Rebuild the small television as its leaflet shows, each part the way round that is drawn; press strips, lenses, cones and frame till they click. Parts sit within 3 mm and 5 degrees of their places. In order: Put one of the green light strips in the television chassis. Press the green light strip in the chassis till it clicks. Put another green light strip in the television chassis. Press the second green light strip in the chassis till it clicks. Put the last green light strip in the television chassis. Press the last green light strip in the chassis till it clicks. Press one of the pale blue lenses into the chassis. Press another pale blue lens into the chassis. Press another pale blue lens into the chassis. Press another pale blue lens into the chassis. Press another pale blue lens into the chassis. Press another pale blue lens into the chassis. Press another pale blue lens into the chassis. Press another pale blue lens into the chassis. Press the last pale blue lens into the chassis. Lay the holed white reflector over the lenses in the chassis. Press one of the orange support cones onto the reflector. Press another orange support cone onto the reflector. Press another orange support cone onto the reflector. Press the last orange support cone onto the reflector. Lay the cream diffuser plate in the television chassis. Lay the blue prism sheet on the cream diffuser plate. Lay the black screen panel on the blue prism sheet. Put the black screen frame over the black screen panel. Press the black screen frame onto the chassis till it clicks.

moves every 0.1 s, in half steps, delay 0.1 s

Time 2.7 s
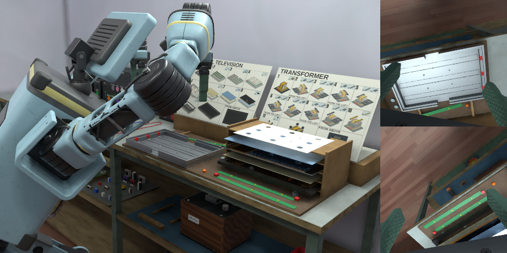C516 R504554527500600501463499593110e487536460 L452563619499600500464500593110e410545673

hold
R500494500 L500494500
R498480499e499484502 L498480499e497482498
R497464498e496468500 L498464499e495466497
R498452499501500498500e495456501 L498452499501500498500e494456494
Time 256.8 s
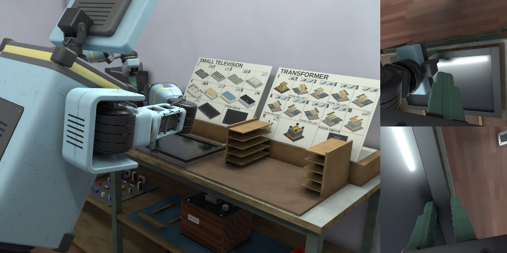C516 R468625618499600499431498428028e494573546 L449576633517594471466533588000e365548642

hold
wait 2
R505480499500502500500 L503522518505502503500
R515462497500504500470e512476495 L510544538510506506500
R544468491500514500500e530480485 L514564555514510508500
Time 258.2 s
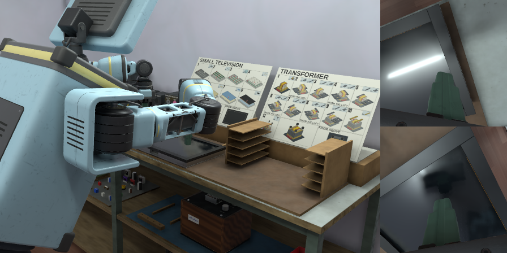C516 R502619611499600499410499457000e512569534 L456610662502600495479505598000e380558642

R566506485500520500500 L504542516504502500500
R540518491500512500500 L501538505
R516526496499506497500 L501534503503500499500
R504526498 L501526503
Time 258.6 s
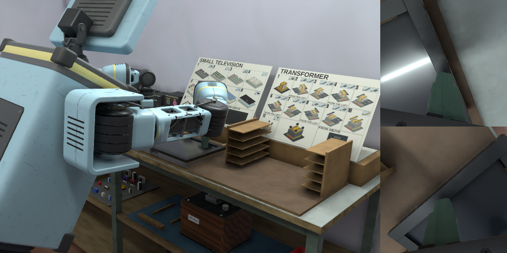C516 R516621607498600499404498471000e516571531 L457621666500600499481501598000e383563642

R500520500500500500500 L500518500
R500516500 L500514500
R500516500e500500500 L501514498
R500520500 L500520500
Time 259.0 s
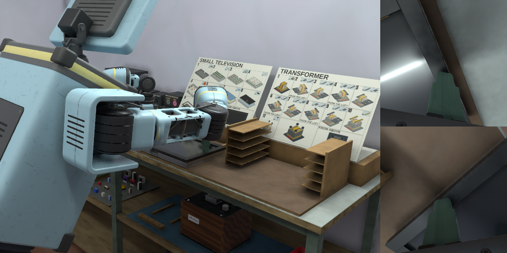C516 R516625607499600499404499472000e516572531 L457624667501600500481500598000e383564642

R500524500 L500526500
R500524500
hold
hold
R500500500 L498504499
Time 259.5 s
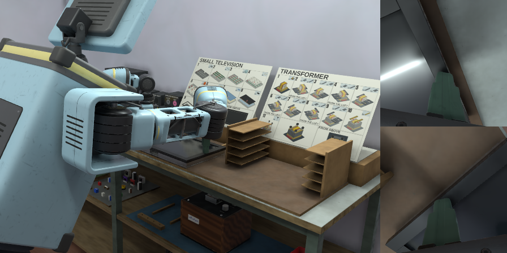C516 R517625607499600500404499472000e516572531 L457624667501600500481500598000e383565642

R498476496 L499480497
R487450483500504500500 L496454486496498500500e492474502
R473434463500508500540 L491432472493496496540
R458432445500514500540 L485424454490492494540
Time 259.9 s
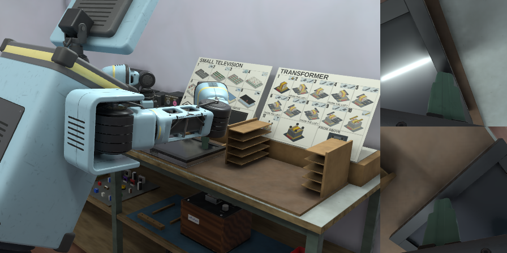C516 R515618605499600499403499474000e518570529 L457618665501600498480502598000e382562642

R449432436500516500540 L485420443483490493540
R445432431500518500540e534468457 L483416437482490492540
R445432428499518502540e531450455 L481416433482490492540
R446432429499518502532e525436457 L481416433482488492536
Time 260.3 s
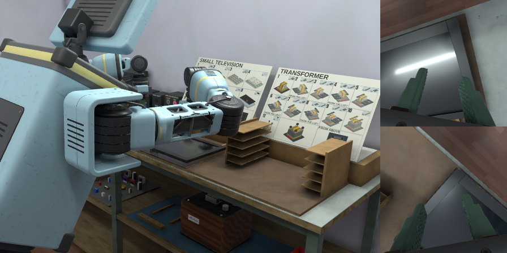C516 R504603591500600500401500486055e526565520 L453600652507599487474514596051e374557643

R452438435499516502500e518436462 L483416434482488492500
R462454450497512501500e510456476 L484420440483490493500
R473468468497508501500e505466484 L486426445483492493500
R486486485 L488448456487494495500
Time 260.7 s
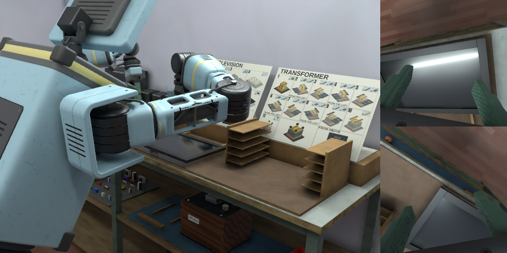C516 R495592578500600499400500496080e530552512 L449583639515596476468527591080e367551643

R496490495 L494458471491494495500
R499502497499502502500 L497484485
hold
L500500500
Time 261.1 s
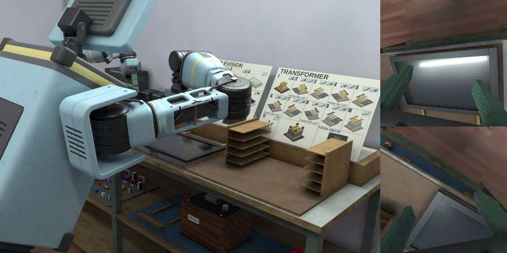C516 R494590577500600499400500498080e530550511 L447576633518594472465533588080e364549642

hold
hold
hold
hold
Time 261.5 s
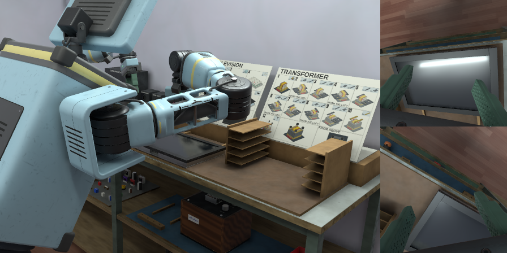C516 R494590577500600499400500498080e530550511 L447576633518594472466533588080e364549642

hold
hold
hold
hold
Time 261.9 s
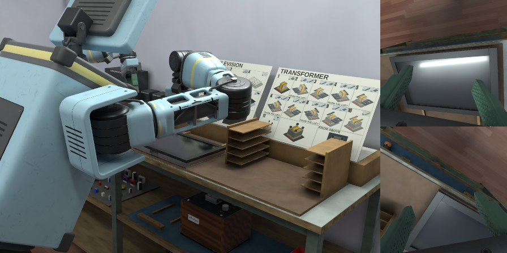C516 R494590577500600499400500498080e530550511 L447576633518594471466533588080e364549642

done
